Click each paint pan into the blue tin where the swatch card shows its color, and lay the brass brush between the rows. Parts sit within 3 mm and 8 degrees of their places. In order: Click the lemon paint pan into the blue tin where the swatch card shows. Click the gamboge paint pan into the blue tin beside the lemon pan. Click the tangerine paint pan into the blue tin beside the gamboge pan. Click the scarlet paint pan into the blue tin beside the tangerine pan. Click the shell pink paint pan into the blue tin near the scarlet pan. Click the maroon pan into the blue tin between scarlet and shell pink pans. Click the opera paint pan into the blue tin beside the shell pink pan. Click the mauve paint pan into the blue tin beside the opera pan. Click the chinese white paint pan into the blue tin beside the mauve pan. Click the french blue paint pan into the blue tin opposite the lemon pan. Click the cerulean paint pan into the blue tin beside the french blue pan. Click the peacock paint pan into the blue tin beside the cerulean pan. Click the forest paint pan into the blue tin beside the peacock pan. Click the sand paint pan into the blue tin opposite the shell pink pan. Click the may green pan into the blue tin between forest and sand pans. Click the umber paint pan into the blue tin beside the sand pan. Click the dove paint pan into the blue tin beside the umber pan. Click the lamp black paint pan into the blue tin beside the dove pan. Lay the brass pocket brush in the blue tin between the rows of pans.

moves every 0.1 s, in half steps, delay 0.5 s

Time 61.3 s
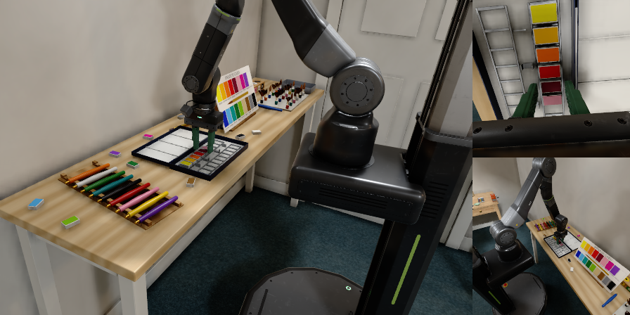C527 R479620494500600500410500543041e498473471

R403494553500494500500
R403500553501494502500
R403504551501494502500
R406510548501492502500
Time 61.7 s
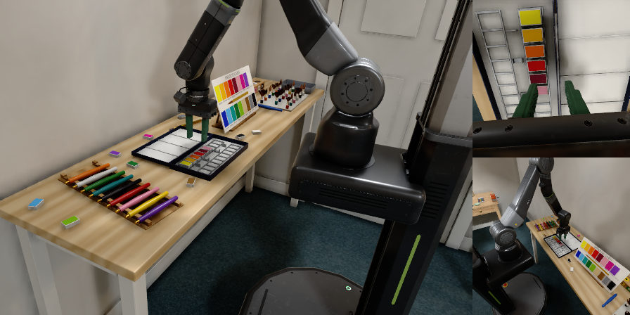C527 R471610498500600500409500541041e502469471

R417520544
R435528535500496500500
R462530520500496500500
R484526509
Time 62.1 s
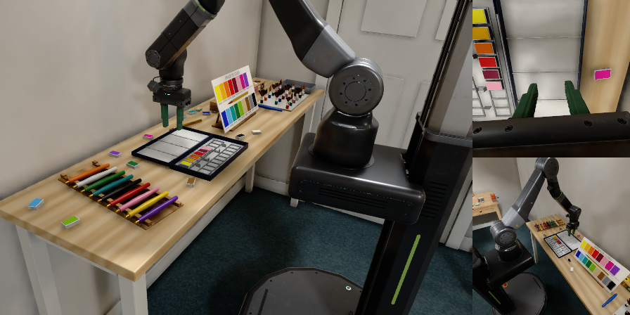C527 R451608509500600500407500537041e496476475

hold
R502502499
hold
hold
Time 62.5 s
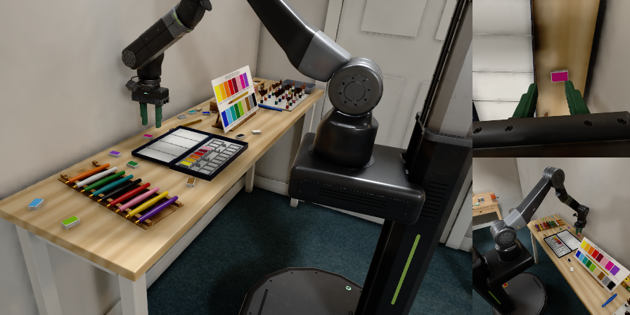C527 R433612519501600500406501533041e487489480

R501510496501500502500
R500518494
R501522496
R502520499502502499500
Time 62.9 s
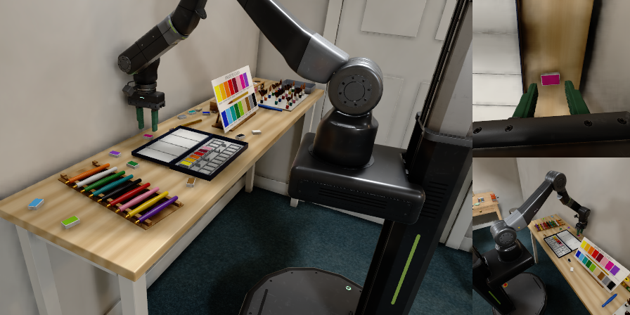C527 R430616520500600500405500532041e485493481

R502516499
R501510498
hold
hold
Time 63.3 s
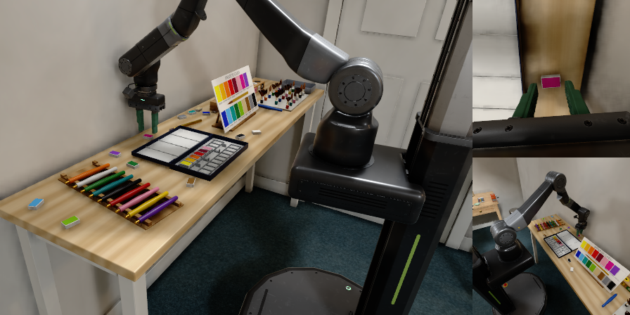C527 R430618519500600500405500532041e485494481

R502498499500500500460
hold
hold
hold
